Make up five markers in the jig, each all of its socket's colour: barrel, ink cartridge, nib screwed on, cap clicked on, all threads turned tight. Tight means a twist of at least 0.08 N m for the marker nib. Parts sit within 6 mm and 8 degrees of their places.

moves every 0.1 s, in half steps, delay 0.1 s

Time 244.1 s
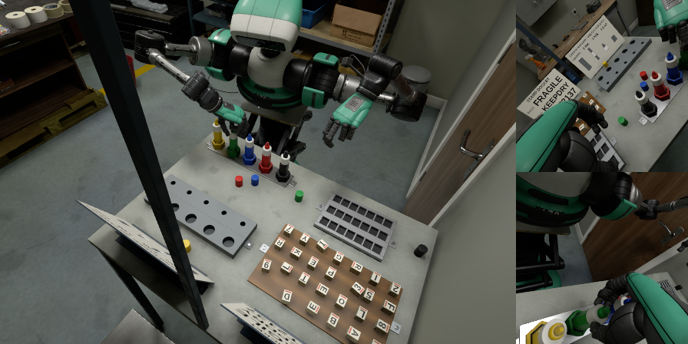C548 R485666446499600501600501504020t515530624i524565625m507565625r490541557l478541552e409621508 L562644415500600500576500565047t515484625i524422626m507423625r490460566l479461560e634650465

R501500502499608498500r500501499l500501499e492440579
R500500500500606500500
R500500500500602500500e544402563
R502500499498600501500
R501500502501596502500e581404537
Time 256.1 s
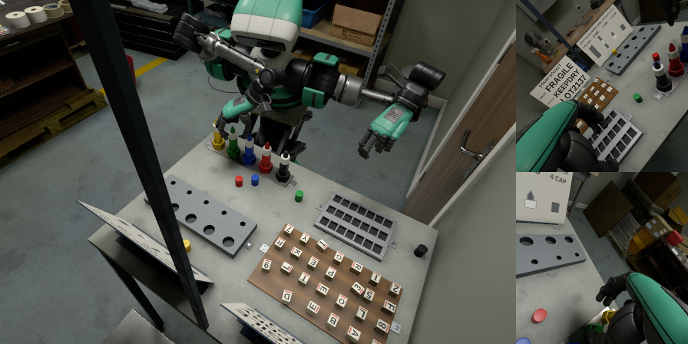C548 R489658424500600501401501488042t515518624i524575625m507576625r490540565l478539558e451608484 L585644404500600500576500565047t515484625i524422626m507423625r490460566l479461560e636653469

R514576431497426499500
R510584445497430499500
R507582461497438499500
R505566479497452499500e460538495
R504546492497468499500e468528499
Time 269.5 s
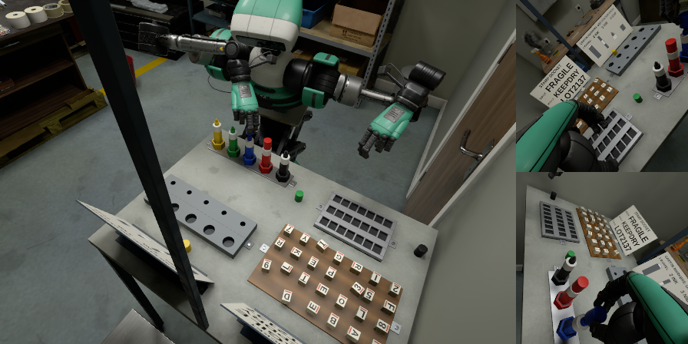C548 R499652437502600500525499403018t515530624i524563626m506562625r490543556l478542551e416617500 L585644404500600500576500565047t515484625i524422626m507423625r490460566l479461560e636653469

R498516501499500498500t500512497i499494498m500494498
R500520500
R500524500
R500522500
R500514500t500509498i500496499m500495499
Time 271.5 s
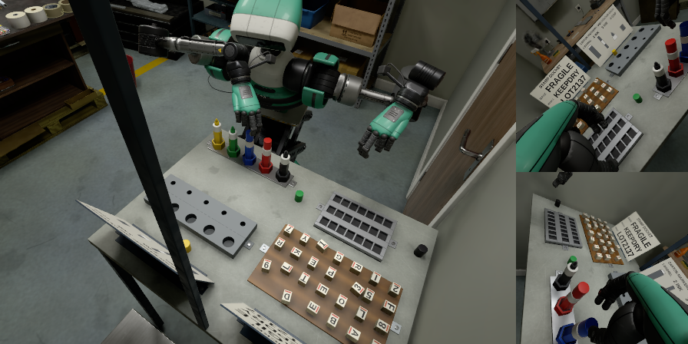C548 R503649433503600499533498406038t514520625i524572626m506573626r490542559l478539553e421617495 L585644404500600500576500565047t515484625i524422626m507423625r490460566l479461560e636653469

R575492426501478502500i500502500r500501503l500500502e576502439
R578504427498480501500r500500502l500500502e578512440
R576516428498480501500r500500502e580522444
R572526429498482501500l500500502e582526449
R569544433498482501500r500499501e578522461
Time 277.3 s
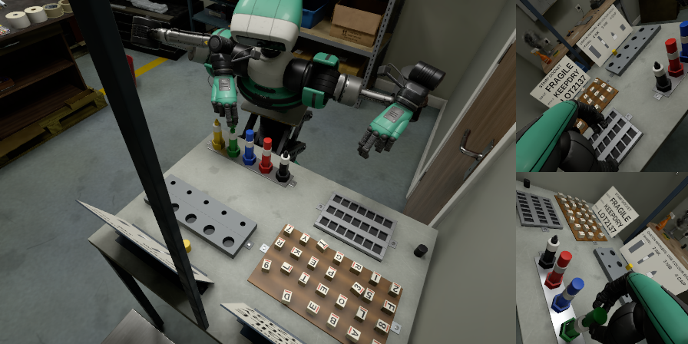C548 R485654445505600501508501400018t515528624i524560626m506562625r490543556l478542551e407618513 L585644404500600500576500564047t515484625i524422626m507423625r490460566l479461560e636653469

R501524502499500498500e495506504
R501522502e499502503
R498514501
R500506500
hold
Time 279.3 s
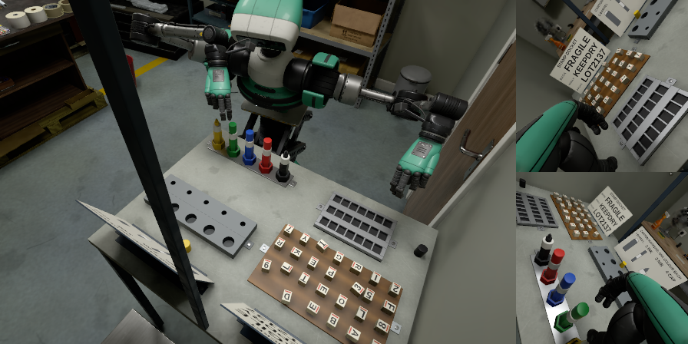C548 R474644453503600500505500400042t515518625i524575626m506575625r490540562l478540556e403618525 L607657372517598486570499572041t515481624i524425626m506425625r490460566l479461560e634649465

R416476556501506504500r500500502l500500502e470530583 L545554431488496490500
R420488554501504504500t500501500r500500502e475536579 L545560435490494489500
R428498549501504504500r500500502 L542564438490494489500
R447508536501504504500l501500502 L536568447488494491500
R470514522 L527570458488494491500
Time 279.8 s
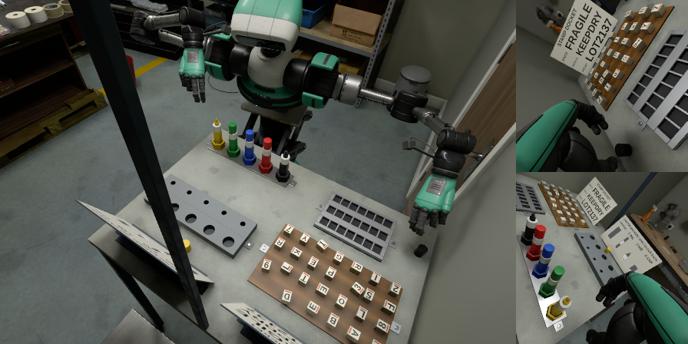C548 R456641465501600500501500400042t515518625i523575626m506575625r490541565l478540558e397627544 L618671356526594479567498575041t515481624i524425626m506425626r490460566l479461560e632648462

R486510509501502502500 L516558473491496493500
R496504501 L508540487494498494500
L503520497
hold
hold
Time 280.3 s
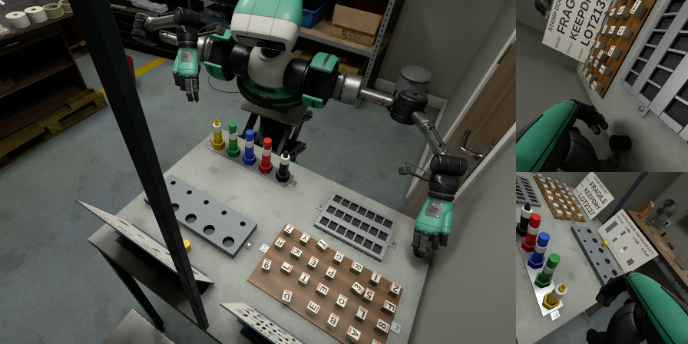C548 R453643467500600500500500400042t515518625i523575626m506575625r490541566l479540559e397628546 L621682351531592475565499576041t515481624i524425626m506425626r490460566l479461560e633649462

hold
L498506501t500497500i500503500m500503500
L498512501500498500500t500494500i500506500m500505500
L499520503m500505500
L499522503t500496500i500506500m500505500
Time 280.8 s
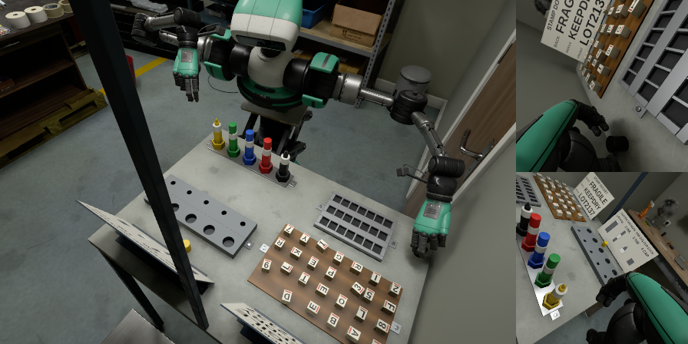C548 R453643467500600500500500400042t515518625i523575626m506575625r490541566l479540559e397628546 L621684352531592475564499577032t515476624i524430626m506429626r490460566l479461560e633649463

L501518502t500496500i500506500m500505500
L500510500t500496500i500506500m500505500
L500504500t499496500i500506500m500506500
Lt499496500i500506500m500506500
Lt500501500i500506500m500501500
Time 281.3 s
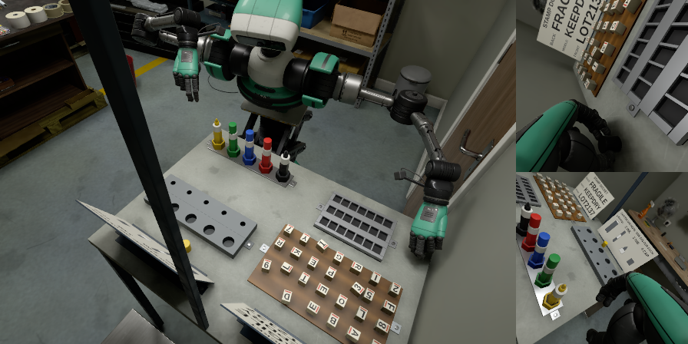C548 R453643467500600500500500400042t515518625i523575626m506575625r490541566l479540559e397628546 L621687352531592475564499577020t515473625i524438626m506436626r490460566l479461560e633650463

L500498500t501495499i499502499m500502499
L500488500t501490497i499502498m500503498r500500498l500500498
L498474501t501487497i499503498m500504498r500500497l501500497
L486454509498498501500t501491498i500503499m500503499r500500497e499504503
L471440521500494500500i499504499m500504498r500500497l501499497e499506504
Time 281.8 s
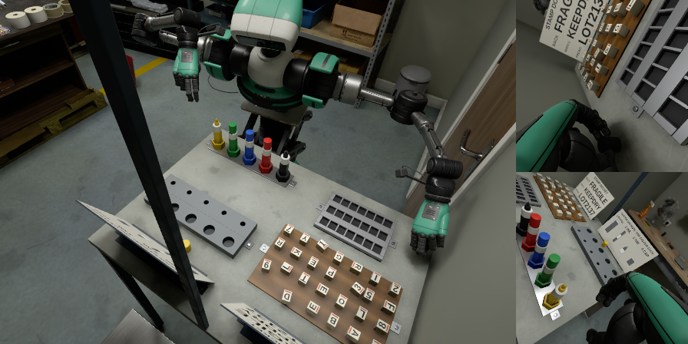C548 R453643466500600500500500400042t515518625i523575626m506575625r490541566l479540559e397628546 L620682352531592474564500577019t515471624i524438625m506436625r490460563l479461557e633650463

L452436537500492500500r500500497e501506508
L435436545500494500500t501491498i499505499m500505498r500500497l500500498e504504511
L426446554500494500500t501490497i499506498r500500497l500500498
L420456556502494499500t501489497l500500498
L418462557502494499500r500499497l500499498
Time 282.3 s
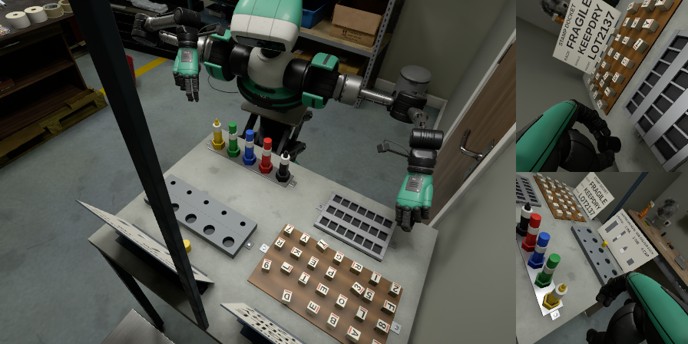C548 R453643467500600500500500400042t515518625i523575626m506575625r490541566l479540559e397628546 L603667364533591476559500581018t515471624i524439625m506437625r490460559l479460553e634651466

L417466558500494500500l500499498
L417470560500494500500
L417472560502494499500
L415474560503496501500r500498499l500499499
L415474560503496501500
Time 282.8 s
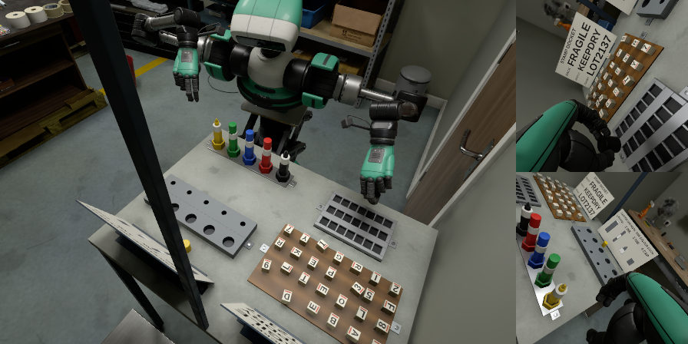C548 R453643467500600500500500400042t515518625i523575626m506575625r490541566l479540559e397628546 L581659380534591478554500584018t515471624i524438625m506437625r490459557l478459551e633649463

L415476560500494500500
L415480560500494500500
L415482560503494501500
L415482560503496501500e466458459
L414484561502496499500e461450457
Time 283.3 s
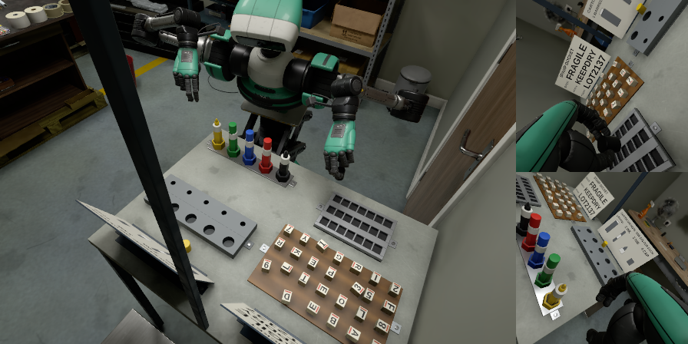C548 R453643466500600500500500400042t515518625i523575626m506575625r490541566l479540559e397628546 L558654396535591480550500586018t515471624i524438625m506437625r490457556l478458551e627641454

L414484561500494500500e454444455
L414490561500494500500
L415490558501494502500
L419496559503494501500
L426500554502492499500
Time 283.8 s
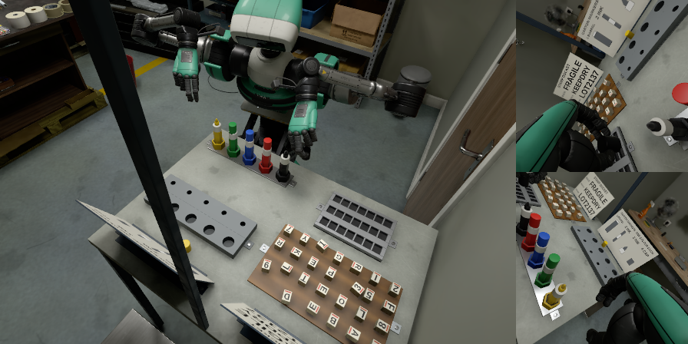C548 R453643466500600500500500400042t515518625i523575626m506575625r490541566l479540559e397628545 L536651412536591482546500589018t515471624i524438625m506437625r490457556l478458551e612627442

L444506539500494500500e444460475
L464510524501494502500
L485508512
hold
hold
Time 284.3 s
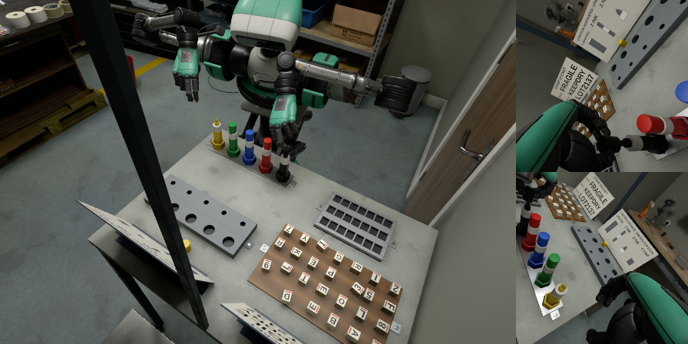C548 R453643467500600500500500400042t515518625i523575626m506575625r490541566l479540559e397628546 L527652418537592484541500591018t515471624i524438625m506437625r490457556l478458551e603621438

hold
L500502500505500509500
L499506498510500516500
L501512497
L502516499
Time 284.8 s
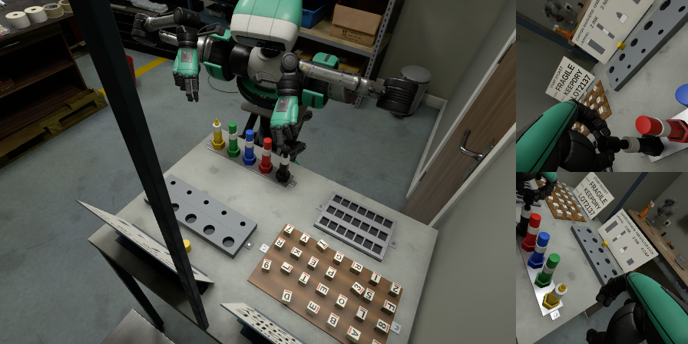C548 R454643467500600500500500400042t515518625i523575626m506575625r490541566l479540559e397628546 L527655418530595488542498591018t515471624i524438625m506437625r490457556l478458551e606624438

L501522502
L498524501
L500520500
L500514500
hold
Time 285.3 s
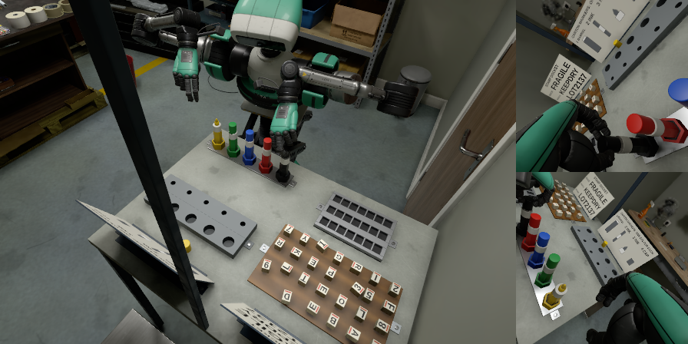C548 R453643467500600500500500400042t515518625i523575626m506575625r490541566l479540559e397628546 L527659418530594488542498591018t515471624i524438625m506437625r490457556l478458551e607626438

L500502500
hold
Lt500489497r499499500
R498498501 Lt500492498i500504499m500504499
R489492506 L501498502t500497500i500501500m500501500r500500499
R477484513 L501496502t500501500i500499500m500499500r501501500
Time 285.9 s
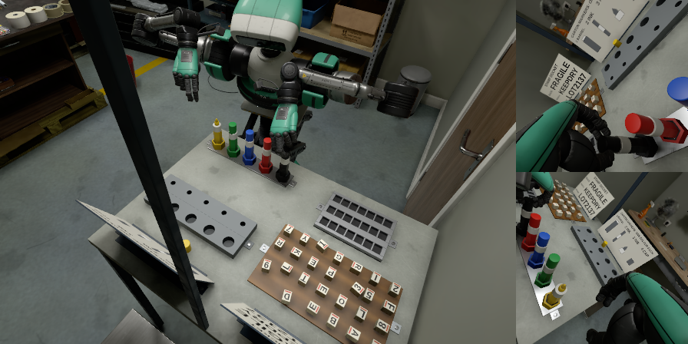C548 R453643467500600500500500400042t515518625i523575626m506575625r490541566l479540559e397628546 L527660418530594488542498591019t515471624i524438625m506436625r490457556l478458551e607626438

R451484524 L498492501t500501500i500499500m500499500
R429488532 L498488501t501502500i500498500m500498500
R420498537 L496476501501498502500t501502500i500497500m500498500
R422506537 L493466498501496504500t500505500i500493500m500494500r500500501l500501501
R442512527 L481464483504488511500t500508500i500489500m500491500r499501502
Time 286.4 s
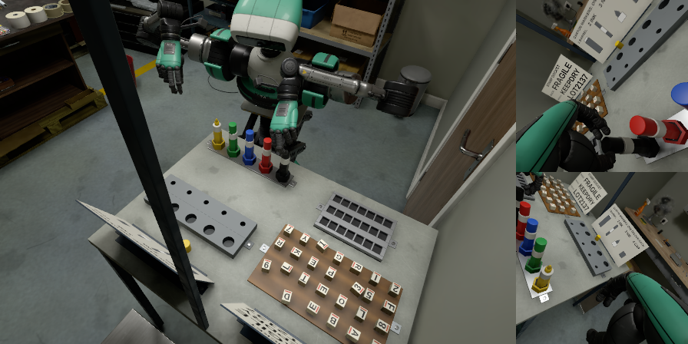C548 R436641475500600500500500400042t515518625i523575626m506575625r490541566l479540559e397638560 L526655418529595489540498591027t516475624i524434625m506432626r491458556l478458551e606624438

R466516517 L466468463506478517500r499501506l501502505e471480489
R486510507 L447482441507474521500t500504500r499501504l500501504e455480482
R494504502 L431494427506474523500l501501506e445486477
L425508423504474522500r500500502
L425514421503474520500l501501503
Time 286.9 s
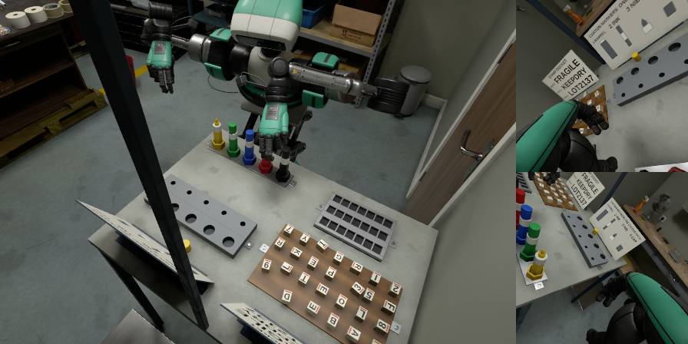C548 R431643477500600500500500400042t515518625i523575626m506575625r490541566l479540559e398641565 L511651403513599499519498598042t515482624i524425626m506425626r490459562l479461558e593620433

L424520423501476521500r500500502
L425524423499478522500r500500502l500500501e435506479
L426526425499478522500r500500502e436508483
L426528425499478520500r500500502e433514484
L426534425497478520500e426520484
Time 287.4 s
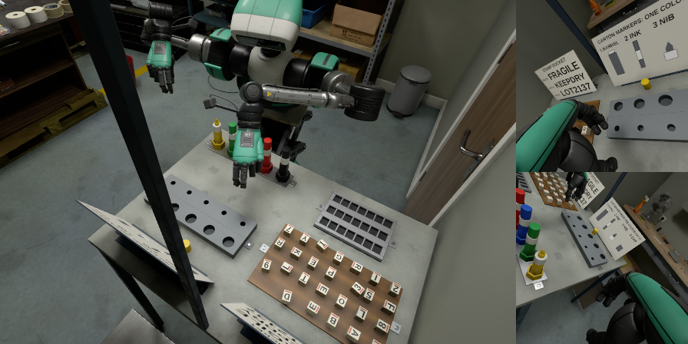C548 R431643477500600500500500400042t515518625i523575626m506575625r490541566l479540559e398641564 L491657383495600502499498600042t515482624i524425626m506425626r490459565l479461559e575622427

L426536425497478520500e426520488
L427538426497478520500
L427540428495478521500
L428546430493476522500
L431550431493476522500
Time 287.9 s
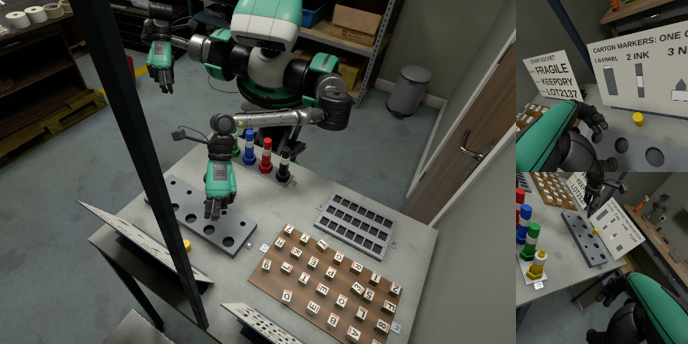C548 R431643477500600500500500400042t515518625i523575626m506575625r490541566l479540559e398641564 L471668363478597497478498598042t515482624i524425626m506425626r490459566l479461559e554630426

L437556438491474522500
L447558447490474520500
L464550466492478518500e450530514
L481538481493484515500e479518506
L494520494495490508500
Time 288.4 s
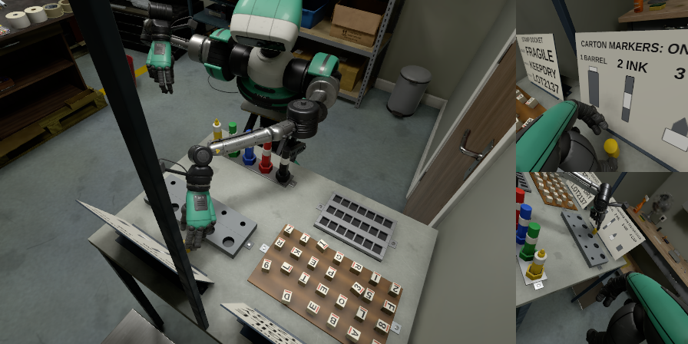C548 R431643477500600500500500400042t515518625i523575626m506575625r490541566l479540559e398641564 L458681351464592485459499591042t515482624i524425626m506425626r490459566l479461559e538639429

L499510498
hold
hold
L501506502t500497500i500503500m500503500
L501514502498500501500t500495500i500505500m500506500
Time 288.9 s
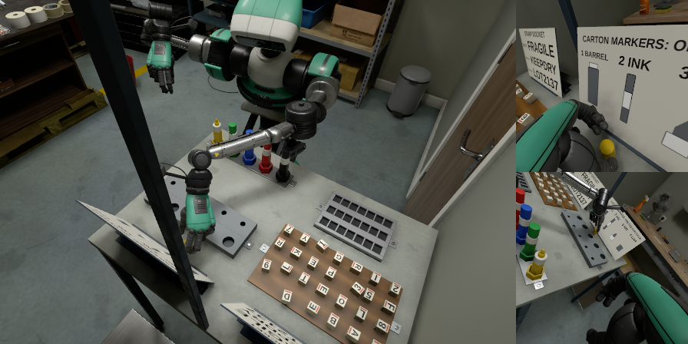C548 R431643477500600500500500400042t515518625i523575626m506575625r490541566l479540559e398641564 L458683351463592484458499591041t515481624i524425626m506426626r490459566l479461559e537640429

L502520499t500495500i500506500
L500522500t500495500i500506500m500506500
L500516500t500496500i500506500m500506500
L501510502t500496500i500506500m500506500
L501504502t500496500i500506500m500506500
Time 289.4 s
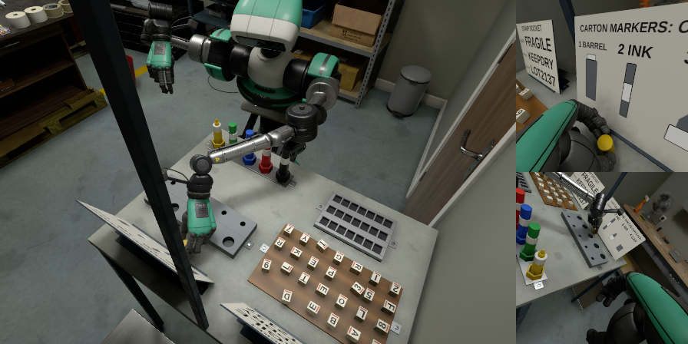C548 R431643477500600500500500400042t515518625i523575626m506575625r490541566l479540559e398641564 L458687351463591483458500591024t515474625i524435626m506436626r490459566l479461559e538642428

Lt500495500i500506500m500506500
L500500500t499500500m500501500
L500500500t500495499i499502499m500502499
L500490500t500489497i499503498m500504497r500500498l500500498
L501474502500504500500t501486496i499504498m499505497r500500497l501500497
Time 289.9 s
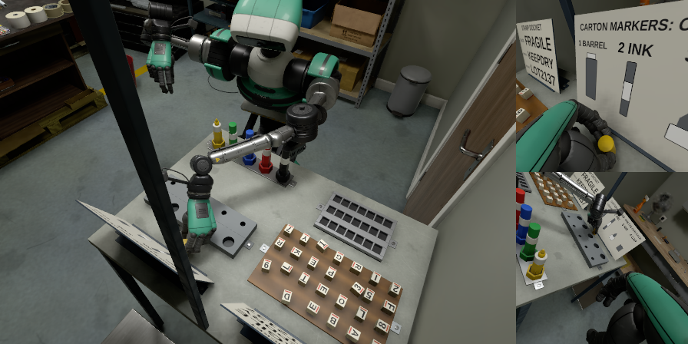C548 R431643477500600500500500400042t515518625i523575626m506575625r490541566l479540559e398641564 L458687351463591483458500591020t515473625i524438625m507438626r490459565l479461559e538642428

L503454514500516500500
L506440528500528500500i499507498m500506498r500500497l501499497
L509434550500534500500m500507498r500500497
L511436571500538500500l500500498e578462487
L512444585500538500500r500499497l500500498e578464491
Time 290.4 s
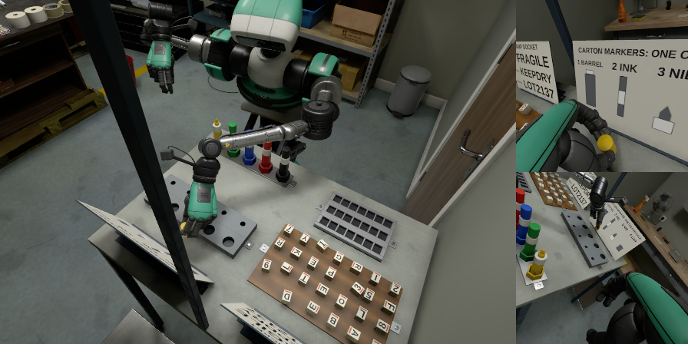C548 R431643477500600500500500400042t515518625i523575626m506575625r490541566l479540559e398641564 L460673361460591492480500598018t516472624i524439625m506439625r490459560l479460555e552634425

L513450595502536499500e573476495
L512458600502536499500r500499497l500499498e570484498
L513460602503536501500e560480502
L514466603502534499500
L512468604502532499500r500499499l500499499
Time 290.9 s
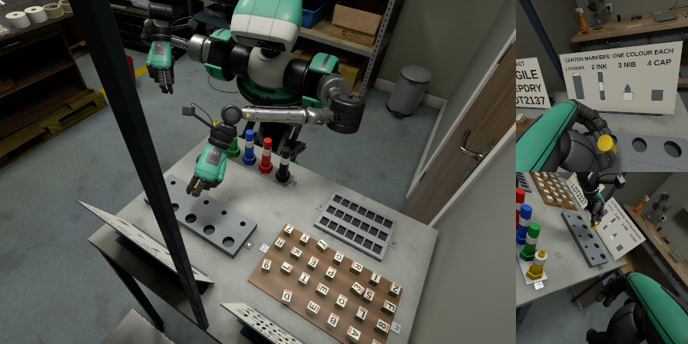C548 R431643477500600500500500400042t515518625i523575626m506575625r490541566l479540559e398641564 L463661388459591505512500599018t516472624i524439625m506439625r490458557l478459552e570629425

L513470606502532499500
L513474606502534499500
L513476606502534499500e534492505
L513480606502534499500e531490508
L513480608502534499500e524492506
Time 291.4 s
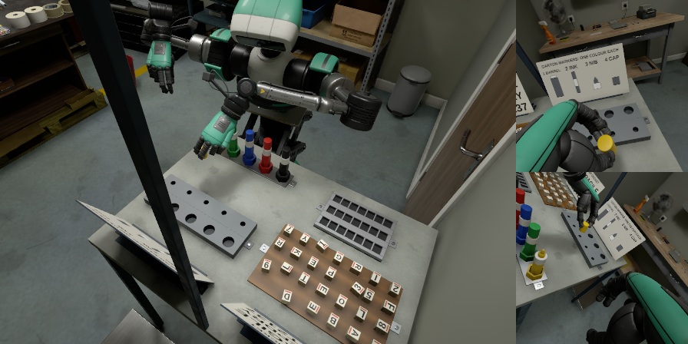C548 R431643477500600500500500400042t515518625i523575626m506575625r490541566l479540559e398641564 L466654416463591517541500591018t516472624i524439625m506439625r490458556l478458551e579627426

L511484609502534499500e515494505
L511486607502536499500
L512490604502538499500
L512492598502538499500
L508498588502538499500
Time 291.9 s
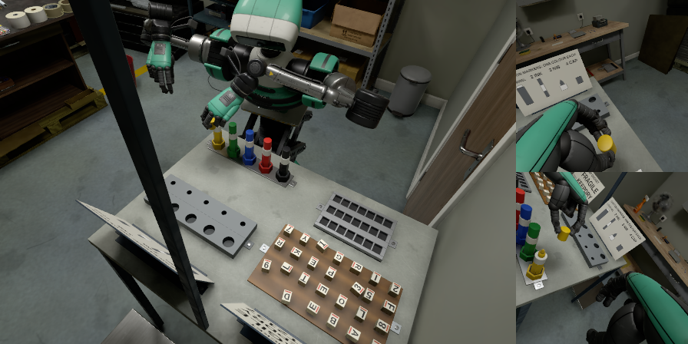C548 R431643477500600500500500400042t515518625i523575626m506575625r490541566l479540559e398641564 L470651444470591528568500573018t516472624i524439625m506439625r490458556l478458551e582626427

L504506564502536499500e501508497
L502512540502530499500
L502508516501518502500
hold
L501500502
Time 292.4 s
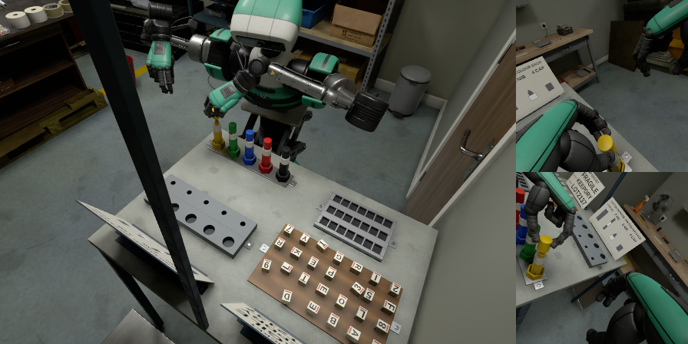C548 R431643477500600500500500400042t515518625i523575626m506575625r490541566l479540559e398641564 L471652454476591534582500557018t516472624i524439625m506439625r490458556l478458551e582628426

L501500502502500499500
hold
hold
hold
L500498500
L498500501495500498500
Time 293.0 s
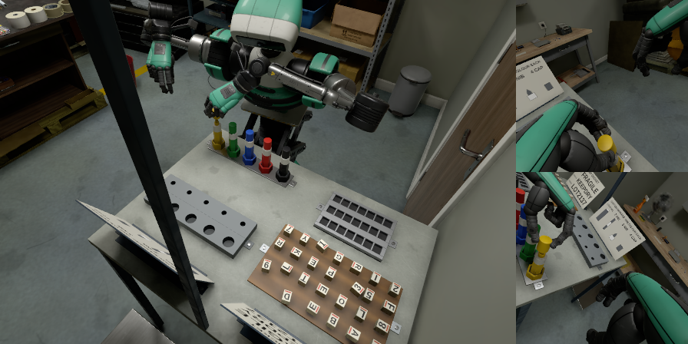C548 R431643477500600500500500400042t515518625i523575626m506575625r490541566l479540559e398641564 L471652454477591534582499557018t516472624i524439625m506439625r490458556l478458551e582629426

L496504499485498495500
L496510499485498493500
L498514501
L501518502
L502524499
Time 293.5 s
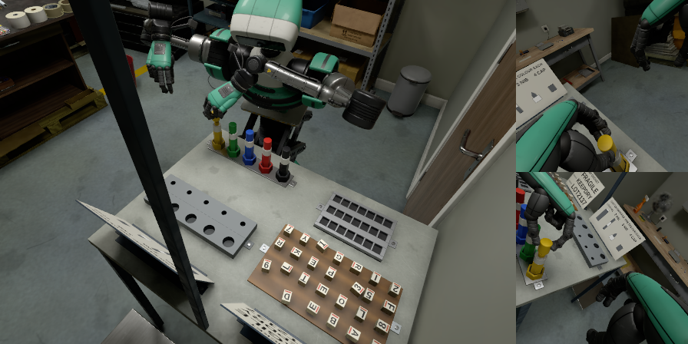C548 R431643477500600500500500400042t515518625i523575626m506575625r490541566l479540559e398641564 L470656454480594527582501558018t516472624i524439625m506439625r490458556l478458551e580627426

L502524499
L500518500
L499510503
hold
hold
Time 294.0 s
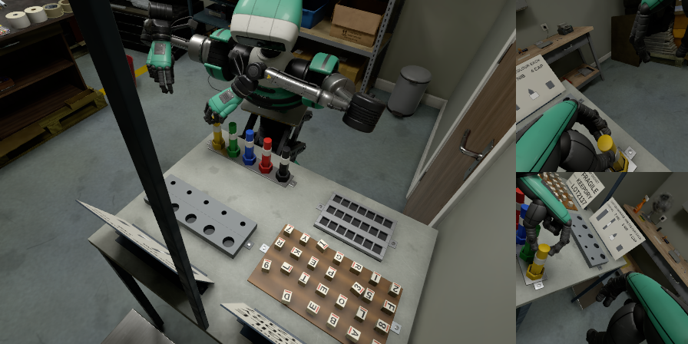C548 R431643477500600500500500400042t515518625i523575626m506575625r490541566l479540559e398641564 L470660454480594527582501558018t516472624i524439625m506439625r490458556l478458551e580629426

L502500499
Lt499488497r499499499
Lt500494499i499503499m500503499
L500498500t501500500i500500501m500501500r500501500
L500496500t500501500i500499500m500499500r501501500
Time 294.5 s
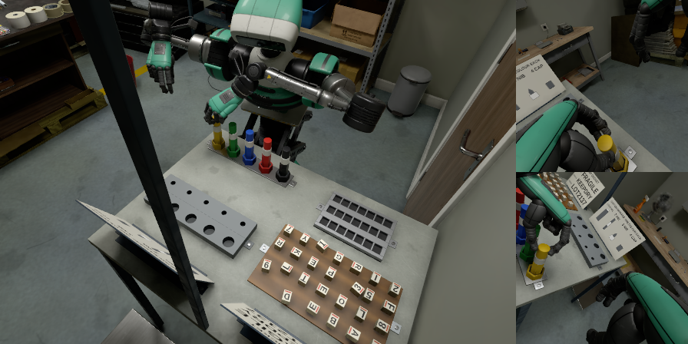C548 R431643477500600500500500400042t515518625i523575626m506575625r490541566l479540559e398641564 L470659454480594527582501558020t516473624i524438626m506438626r490457556l478458551e580629426

L500494500t500501500i500498500m500498500
L502488499t500502500m500497500
L502482499t500502500i500497500m500497500
L501472497499504496500t499508500i500490500m500490500r500502502l501502502
L501460497498514488500i500489500m500489500r500501506l501502503e485476505
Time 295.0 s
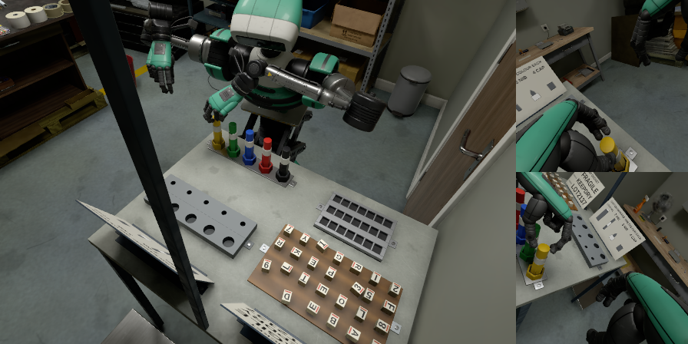C548 R431643477500600500500500400042t515518625i523575626m506575625r490541566l479540559e398641564 L471656453481594527582500557029t516477624i524433626m506433626r491459557l478459552e580627426

L499456498492532471500t500505500r499501506l501502504
L498460501484552450500t500501500l500501505
L498470505480560444500
L498478507478554451500r500500502l500500503
L499488504484536467500r500500502
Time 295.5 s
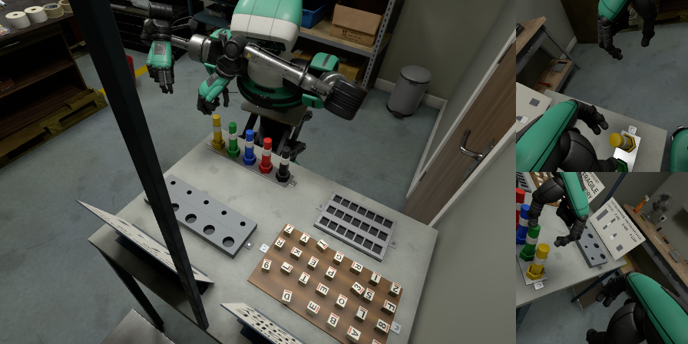C548 R431643477500600500500500400042t515518625i523575626m506575625r490541566l479540559e398641564 L472647453527596512593471521042t515482624i524425626m506424626r490460563l479461558e560618429

L501496502493516486500r500500502l500500502
L503498501497504497500r500500502
hold
L500500500
L500500500
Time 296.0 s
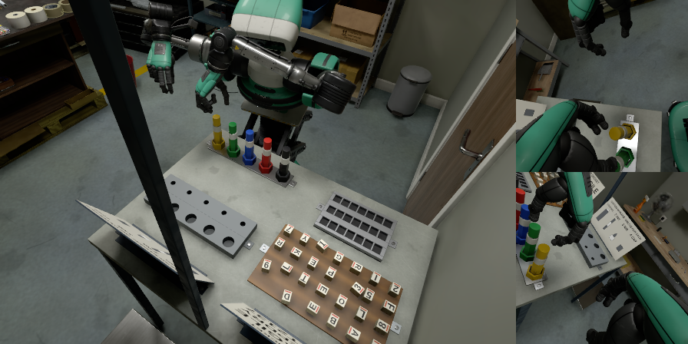C548 R431643477500600500500500400042t515518625i523575626m506575625r490541566l479540559e398641564 L473646453534594506593466516042t515482624i524425626m506424626r490460566l478461560e557616430

hold
L502500499
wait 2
L500500500
hold
Li500499500
Lt515494500i500490500m500496501r500500501
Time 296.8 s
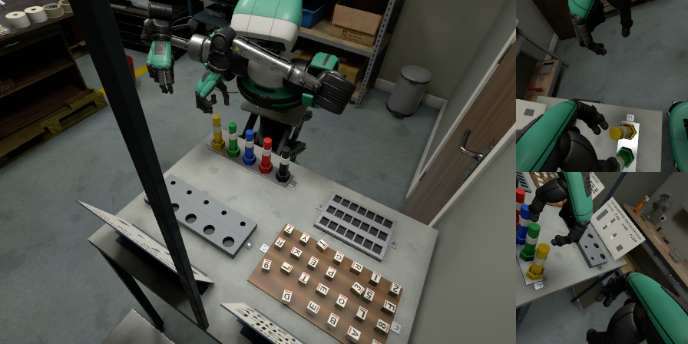C548 R431643477500600500500500400042t515518625i523575626m506575625r490541566l479540559e398641564 L473646453534594506593466516042t515482624i524425626m506424626r490460566l478461560e557617430

Lt541473492i501468495m500475502r500500517l500500504
Lt551452477i502447483m499452496r496474548l497492529
Lt535438461i502450476m498438482r493422546l487457544
Lt503440456i501467478m498454479r493403514l480427525
Lt486461471m499474481r497426483l484431498
